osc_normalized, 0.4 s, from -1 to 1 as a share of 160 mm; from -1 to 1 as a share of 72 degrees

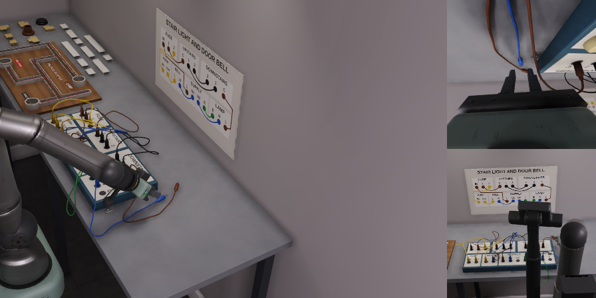R 446 -50 53, 68 14 -72, -20 98 0, 25. Base. Camera -151 -1177 1168, 49 64 -59, 83 -55 9

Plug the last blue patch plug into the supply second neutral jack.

[0.133, 0.017, -0.173, 0.001, -0.011, 0.011, 0.54, 0.000, 0.000, 0.000]
